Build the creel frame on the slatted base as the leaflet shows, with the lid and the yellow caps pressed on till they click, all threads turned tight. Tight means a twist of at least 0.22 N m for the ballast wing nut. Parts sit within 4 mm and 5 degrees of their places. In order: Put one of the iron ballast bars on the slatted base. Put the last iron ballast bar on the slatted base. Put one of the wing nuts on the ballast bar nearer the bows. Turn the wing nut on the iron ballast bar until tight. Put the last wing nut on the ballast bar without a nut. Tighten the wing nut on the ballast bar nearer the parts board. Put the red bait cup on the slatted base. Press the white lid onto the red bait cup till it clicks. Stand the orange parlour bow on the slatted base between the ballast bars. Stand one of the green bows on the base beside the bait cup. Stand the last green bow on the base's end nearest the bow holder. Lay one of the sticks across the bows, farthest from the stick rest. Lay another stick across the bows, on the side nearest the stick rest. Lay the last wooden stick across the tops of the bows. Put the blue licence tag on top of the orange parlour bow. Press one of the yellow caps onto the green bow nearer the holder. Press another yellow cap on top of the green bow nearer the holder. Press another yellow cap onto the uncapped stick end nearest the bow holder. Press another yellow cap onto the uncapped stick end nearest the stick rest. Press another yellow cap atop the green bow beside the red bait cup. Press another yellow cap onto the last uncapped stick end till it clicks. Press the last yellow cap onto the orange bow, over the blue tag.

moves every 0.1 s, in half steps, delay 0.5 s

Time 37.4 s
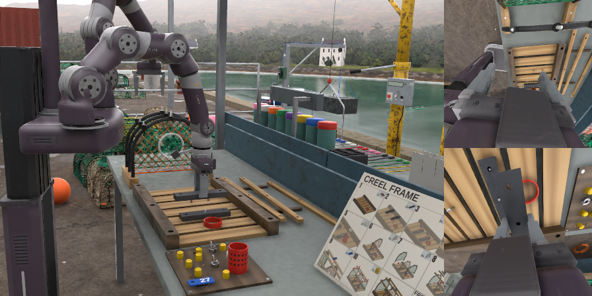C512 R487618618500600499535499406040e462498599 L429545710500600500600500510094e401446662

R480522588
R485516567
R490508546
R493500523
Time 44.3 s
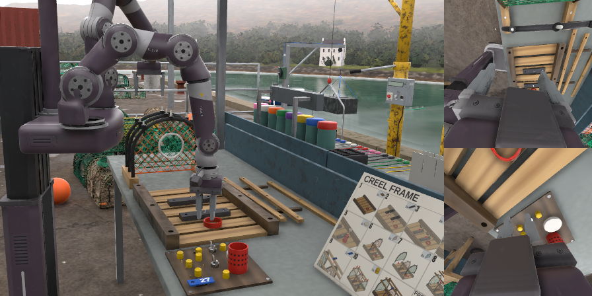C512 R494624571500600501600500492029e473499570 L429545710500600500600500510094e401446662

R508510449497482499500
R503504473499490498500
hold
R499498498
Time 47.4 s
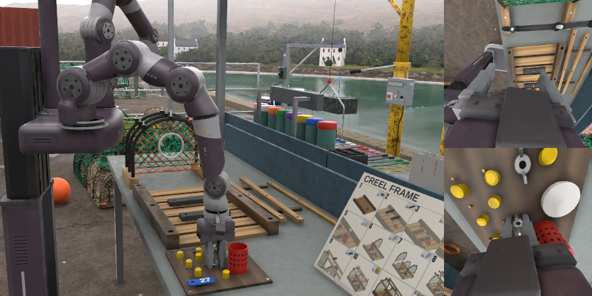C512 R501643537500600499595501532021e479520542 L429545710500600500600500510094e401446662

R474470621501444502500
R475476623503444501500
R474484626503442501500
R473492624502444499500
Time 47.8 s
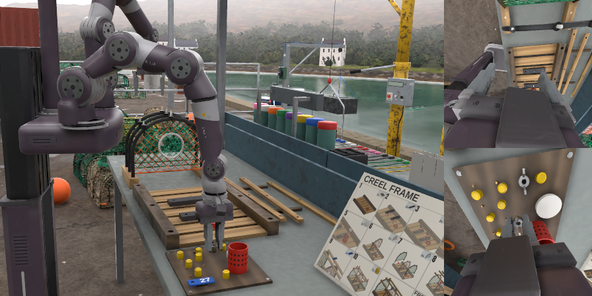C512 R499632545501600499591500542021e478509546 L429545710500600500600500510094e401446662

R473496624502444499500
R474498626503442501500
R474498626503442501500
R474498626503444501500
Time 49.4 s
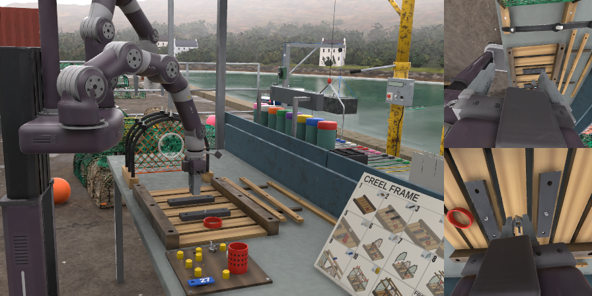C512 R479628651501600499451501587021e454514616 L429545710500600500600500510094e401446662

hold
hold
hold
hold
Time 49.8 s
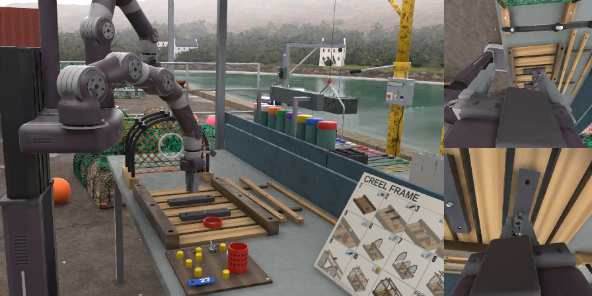C512 R477631664501600500433500574021e449524622 L429545710500600500600500510094e401446662

hold
R499498496
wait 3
R497500499
R496504499
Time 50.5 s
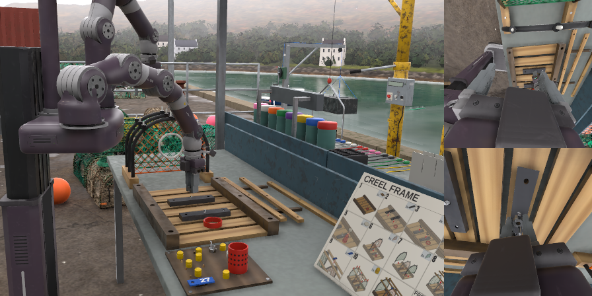C512 R477631665501600500433500574021e449525622 L429545710500600500600500510094e401446662

R496508501
R496510501
R496508501500498500500
R496508499
R497510497
R497510499
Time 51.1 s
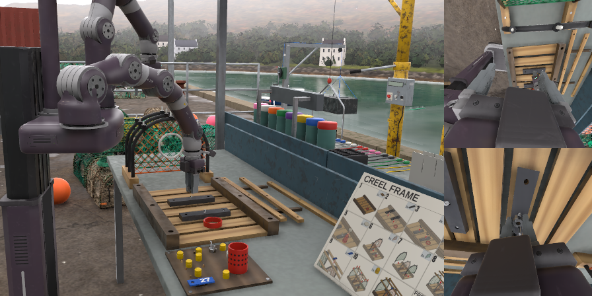C512 R476632665501600500433501574021e449526623 L429545710500600500600500510094e401446662

R499508498
R499506498
R499498498
hold
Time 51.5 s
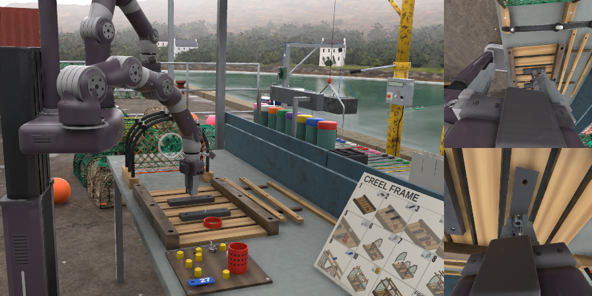C512 R476634665501600500432501573021e449528623 L429545710500600500600500510094e401446662

hold
hold
hold
hold
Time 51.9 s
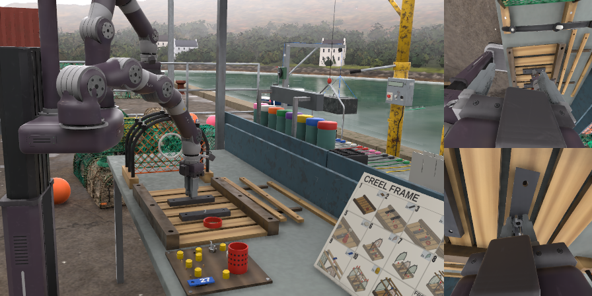C512 R476636665501600500432501573021e449531623 L429545710500600500600500510094e401446662

R499496498500518500500
R497500497500560500500
R497502497500596500500
R497502499502610499500
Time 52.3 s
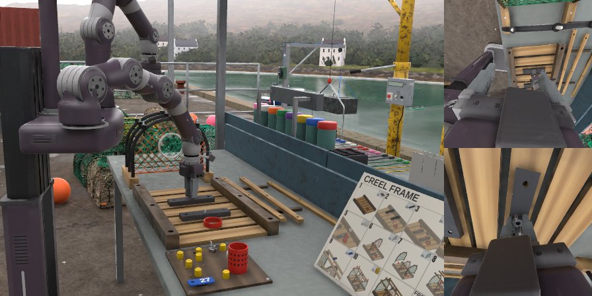C512 R476636665501600500432501573021e449530623 L429545710500600500600500510094e401446662

R499502498502610499500
R499500498500610500500
R500500500502612499500
R500500500502612499500
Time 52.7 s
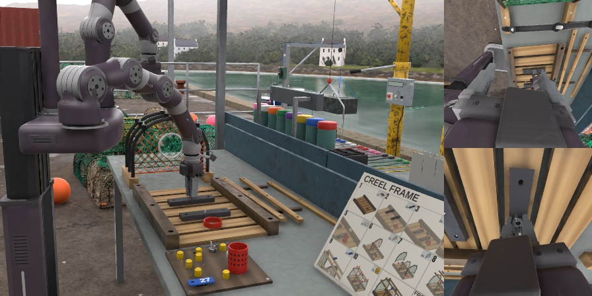C512 R476635666501600500448500585021e449530623 L429545710500600500600500510094e401446662

R500500500502612499500
R500500500502612499500
R500500500502612499500
R500500500502612499500
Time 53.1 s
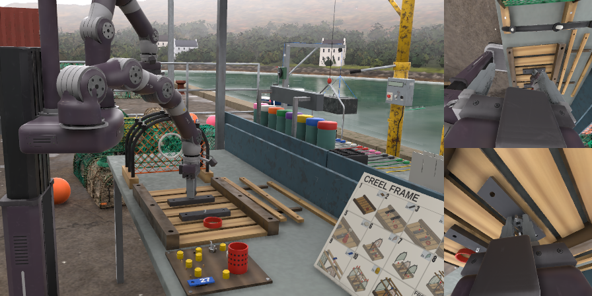C512 R476636665501600500526500596021e449531623 L429545710500600500600500510094e401446662

R500502500502612499500
R500500500502612499500
R500500500501612497500
R500500500501612497500
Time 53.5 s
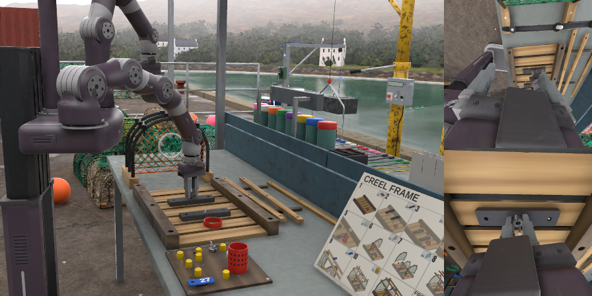C512 R476636665500600500589500546021e449531623 L429545710500600500600500510094e401446662

R500500500502612499500
R500500500502612499500
R500500500502612499500
R502500499502612499500
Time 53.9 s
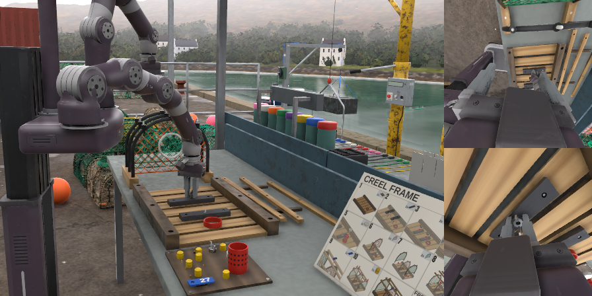C512 R476636665500600500594500465021e449531623 L429545710500600500600500510094e401446662

R502502499500612500500
R502502499500612500500
R502500499501612497500
R502500499501614497500
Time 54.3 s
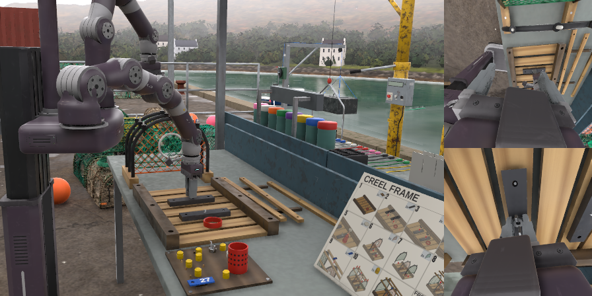C512 R476636665500600500537500407021e449531623 L429545710500600500600500510094e401446662

R502500499502614499500
R502500499502612499500
R501500497499612498500
R499502498499610498500
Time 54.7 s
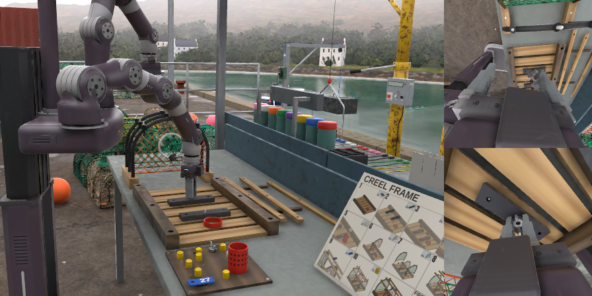C512 R476636665500600500457500410021e449531623 L429545710500600500600500510094e401446662

R499500498501594497500
R499500498502552499500
R499500498500516500500
hold
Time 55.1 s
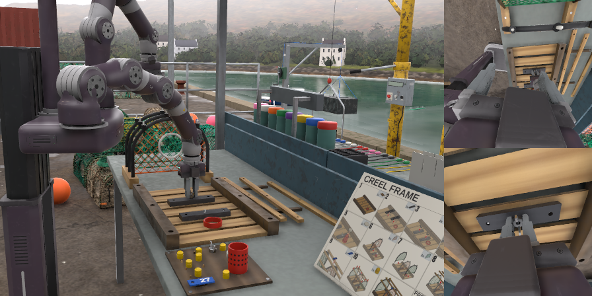C512 R476636665500600500404500472021e449531623 L429545710500600500600500510094e401446662

hold
R499500498500500500533
hold
hold
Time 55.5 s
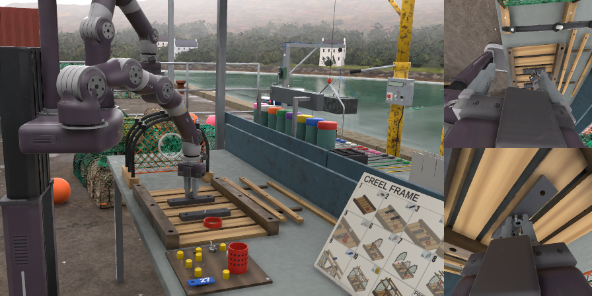C512 R476636665500600500406500534021e449531623 L429545710500600500600500510094e401446662

hold
R499500498499482498500
R499502498500440500500
R497502499500404500500
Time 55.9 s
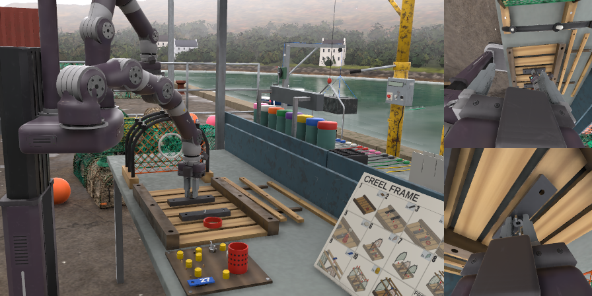C512 R476636665500600500406500535038e449531623 L429545710500600500600500510094e401446662

R499500498500388500500
R499498498500386500500
R499498496500388500500
R497498497500386500500
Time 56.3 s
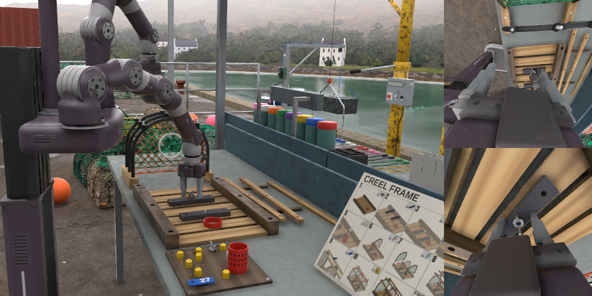C512 R476637665501600500403501525054e449532623 L429545710500600500600500510094e401446662

R497498499500388500500
R499498498500388500500
R499498498500386500500
R499498498498388501500
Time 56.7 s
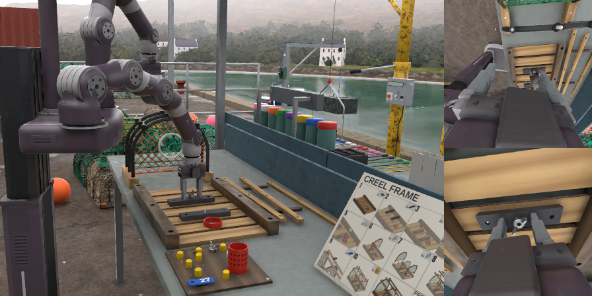C512 R476637666501600500416501446054e449532623 L429545710500600500600500510094e401446662

R499498498498386501500
R497498497500386500500
R497498499500388500500
R499498498500388500500
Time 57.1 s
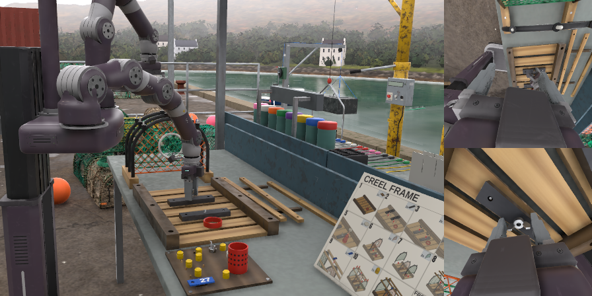C512 R476637665501600500483501401054e449532623 L429545710500600500600500510094e401446662

R499498498500388500500
R499498496500388500500
R497498499498386501500
R499498498500386500500
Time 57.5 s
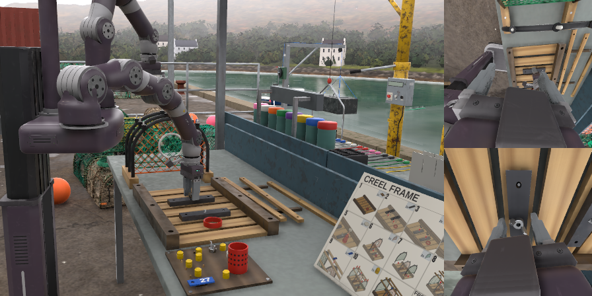C512 R476637665501600500562500422054e449532623 L429545710500600500600500510094e401446662

R499498498500388500500
R499498498500388500500
R497498499500388500500
R497498499500386500500
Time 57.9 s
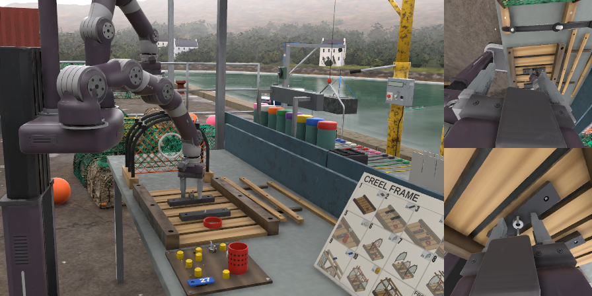C512 R476637665501600500600499493054e449532623 L429545710500600500600500510094e401446662

R499498496500386500500
R499498496500388500500
R499498498500388500500
R497498499500386500500
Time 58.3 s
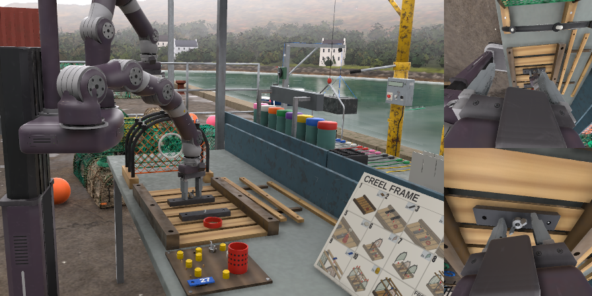C512 R476637666500600500572500570054e449532623 L429545710500600500600500510094e401446662

R499498498502388499500
R499498498502404499460
R499498498500448500460
R497498499500484500464
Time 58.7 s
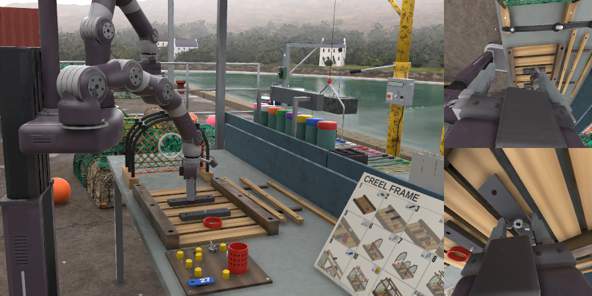C512 R476637665500600500496500600054e449532623 L429545710500600500600500510094e401446662

hold
R499498498500518500500
R499498498500560500500
R499498498500598500500
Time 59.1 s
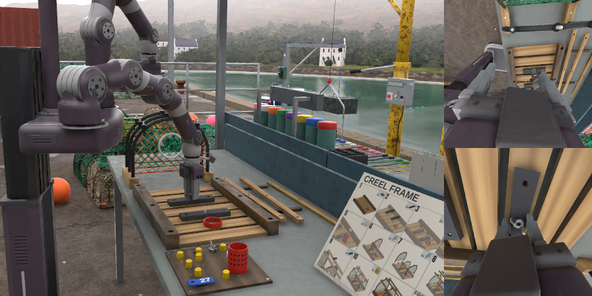C512 R476637665501600500430500571022e449532623 L429545710500600500600500510094e401446662

R499498498500612500500
R497498499500612500500
R497498499500612500500
R497498499500614500500
